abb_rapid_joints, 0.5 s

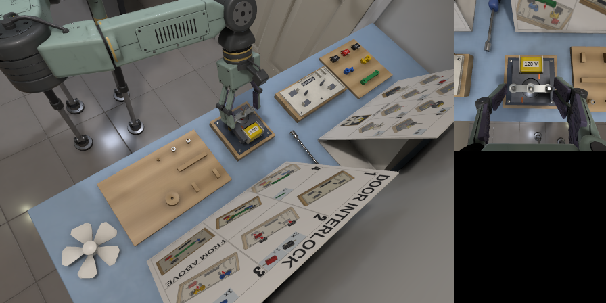R joints 7 106 -84 98 -98 89 80, 690 376 72, 41 9 -91, 22 -98 0, 84. Torso joints 591. Camera 979 96 642, -32 31 -90, 42 89 16
MoveAbsJ [6.9,106.3,-84.1,98.3,-97.6,88.8,79.9], vmax, fine, tool0;
g_MoveTo 83.8;
Set_torso [591.3];

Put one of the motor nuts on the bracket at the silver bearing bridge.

MoveAbsJ [6.7,107.4,-83.0,97.3,-96.3,89.8,79.0], vmax, fine, tool0;
g_MoveTo 45.7;
